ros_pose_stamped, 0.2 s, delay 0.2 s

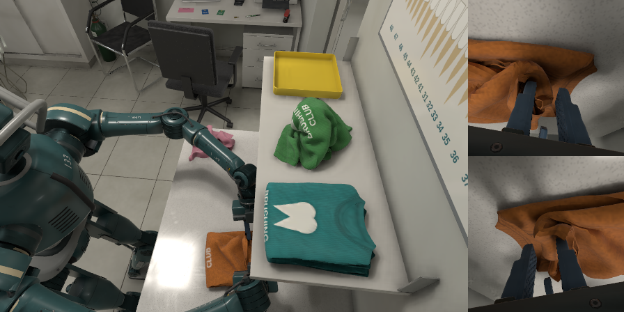R 634 -109 962, 8 51 -86, -99 -8 -14, 24. L 626 4 959, 16 -47 -87, 99 7 14, 24. Base. Camera 583 -357 1813, -4 62 -78, 100 6 0
right_pose: {position: {x: 0.6336, y: -0.1091, z: 0.9618}, orientation: {x: -0.721, y: 0.639, z: 0.143, w: 0.226}}
right_gripper: {position: 0.0239}
left_pose: {position: {x: 0.6258, y: 0.0038, z: 0.9586}, orientation: {x: 0.672, y: 0.694, z: -0.120, w: 0.230}}
left_gripper: {position: 0.0235}
base: {forward: 0.0000, left: 0.0000, turn_left: 0.000}

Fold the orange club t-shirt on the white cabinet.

right_pose: {position: {x: 0.6267, y: -0.1094, z: 0.9797}, orientation: {x: -0.729, y: 0.620, z: 0.089, w: 0.279}}
left_pose: {position: {x: 0.6206, y: 0.0033, z: 0.9774}, orientation: {x: 0.680, y: 0.674, z: -0.062, w: 0.281}}
